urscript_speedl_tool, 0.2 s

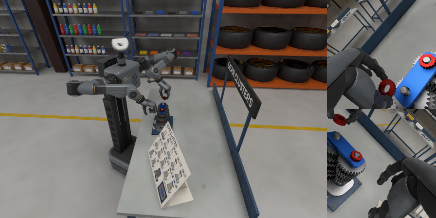R -93 771 1031, 3 100 2, 99 -4 17, 31, tips 17 14 123, 26 79 125, 6 43 74, -13 40 66. L 13 769 1245, 1 100 -1, -91 1 40, 18, tips 16 -21 124, 25 -65 125, 6 -45 63, -14 -43 57. Base. Camera 1881, 0 58 81, 100 0 0

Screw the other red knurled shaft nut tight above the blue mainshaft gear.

speedl(in_tool([0.000, 0.000, 0.000, 0.00, 0.00, 0.00]), a=5) # right
rq_move(174) # right
set_thumb([0.000, 0.000, 0.000]) # right
set_index([0.000, 0.000, 0.000]) # right
set_middle([0.000, 0.000, 0.000]) # right
set_ring([0.000, 0.000, 0.000]) # right
speedl(in_tool([0.051, 0.009, 0.011, -0.02, 0.02, 0.00]), a=5) # left
rq_move(248) # left
set_thumb([0.000, 0.000, 0.000]) # left
set_index([0.000, 0.000, 0.000]) # left
set_middle([0.000, 0.000, 0.000]) # left
set_ring([0.000, 0.000, 0.000]) # left
set_base([0.000, 0.000, 0.00])
